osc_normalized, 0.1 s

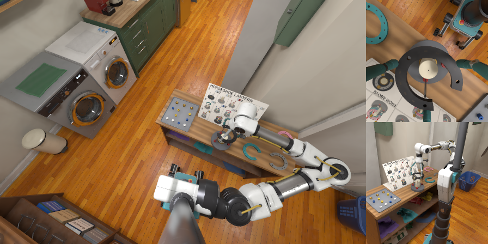R 423 -205 172, 0 0 -100, 6 100 0, 122, tips 0 -67 200, 58 34 200, -59 34 200. Base. Camera 58 6 1015, 40 11 -91, 25 -97 -1

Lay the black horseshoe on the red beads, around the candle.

[0.000, 0.001, -0.015, 0.000, 0.000, 0.000, -0.23, 0.000, 0.000, 0.000, 0.000, 0.000, 0.000, 0.000, 0.000, 0.000, 0.000, 0.000, 0.000]
